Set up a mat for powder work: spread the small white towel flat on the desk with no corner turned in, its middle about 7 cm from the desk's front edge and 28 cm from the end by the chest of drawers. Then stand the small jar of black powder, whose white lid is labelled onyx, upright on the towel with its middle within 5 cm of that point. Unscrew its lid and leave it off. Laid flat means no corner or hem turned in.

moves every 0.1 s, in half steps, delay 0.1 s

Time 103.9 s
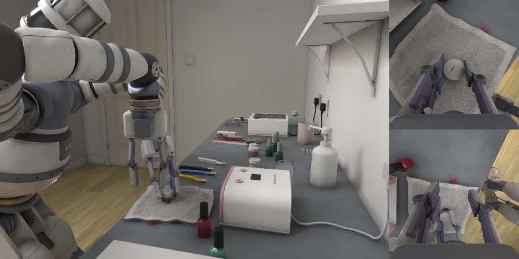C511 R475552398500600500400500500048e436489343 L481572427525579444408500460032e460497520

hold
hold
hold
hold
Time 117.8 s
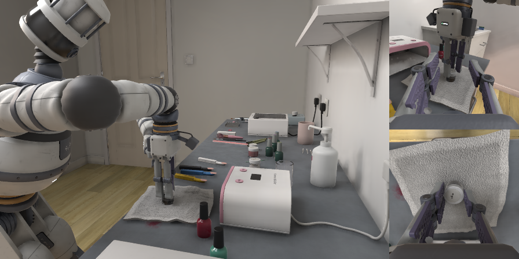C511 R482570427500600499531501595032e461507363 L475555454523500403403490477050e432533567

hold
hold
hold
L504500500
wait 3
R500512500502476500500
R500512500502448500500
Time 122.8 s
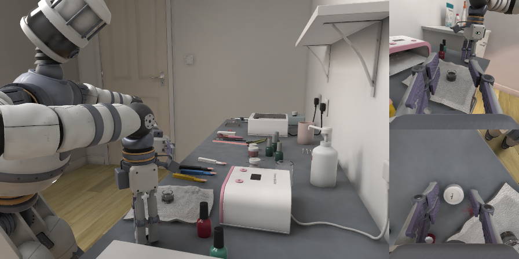C511 R472576388499600500454500589050e432513335 L475555454523500403403490477050e432533567

R498466500
R494444502
R490430503
R486426505500500500500
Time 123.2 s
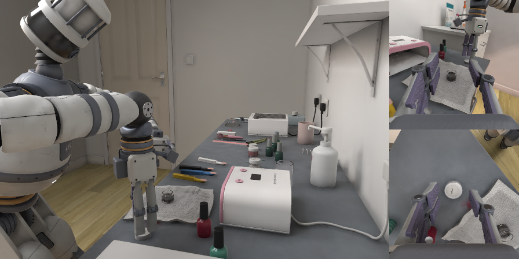C511 R472568388500600500454500589050e431511335 L475555454523500403403490477050e432533567

R486434503
R490454503
R494474502
hold
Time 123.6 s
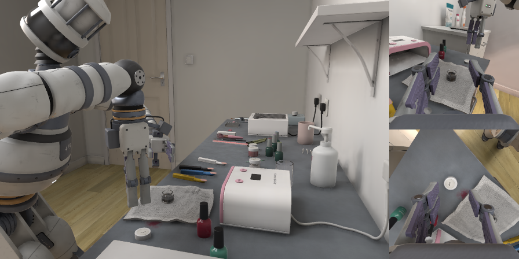C511 R469555389501600500454500589050e430506335 L475555454523500403403490477050e432533567

hold
hold
hold
hold
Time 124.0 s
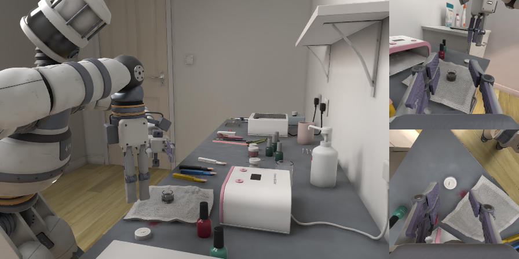C511 R469553389500600500454500589050e430506335 L475555454523500403403489477050e432533567

hold
hold
hold
hold
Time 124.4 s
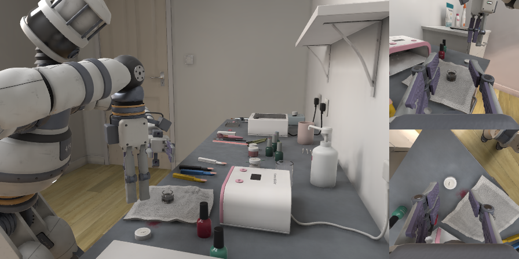C511 R469553389500600500454500589050e430506335 L475555454523500403403490477050e432533567

hold
hold
hold
hold
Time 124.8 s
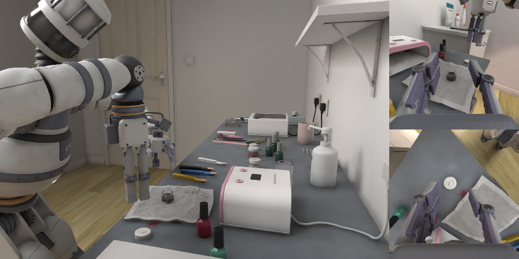C511 R469553389500600500454500589050e430506335 L475555454523500403403490477050e432533567

done
